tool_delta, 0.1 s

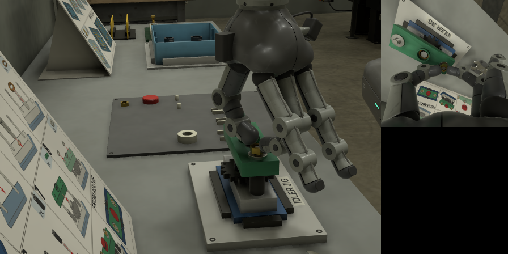R 81 263 627, 0 100 0, 58 0 -81, 10, tips 0 -19 158, 30 111 168, 0 14 160, -30 117 164. Camera 1231, -1 35 94, 100 2 0

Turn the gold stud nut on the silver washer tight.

R499500500500500551490t500506497i500501499m500491496r500494505
